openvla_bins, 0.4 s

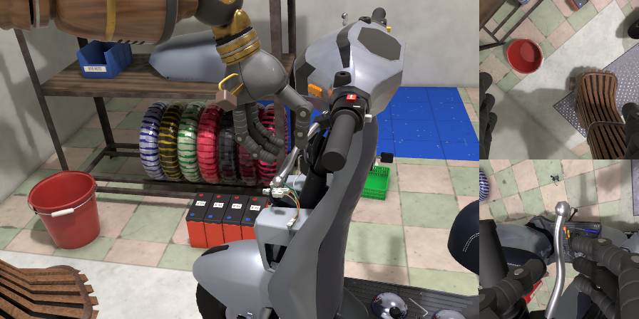R 68 -24 692, 43 83 35, -82 21 53, 30, tips 0 -26 144, 23 22 146, 0 22 146, -23 22 146. L -577 -575 1377, 8 84 53, 53 41 -74, 126, tips 0 76 145, 23 -74 147, 0 -74 147, -23 -74 147. Camera 1363, -8 -84 -53

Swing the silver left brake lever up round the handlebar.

140 145 134 130 130 126 32 128 133 128 128 122 128 128 122 128 128 122 128 128 128 128 128 128 128 255 128 128 128 128 128 128 128 128 128 128 128 128
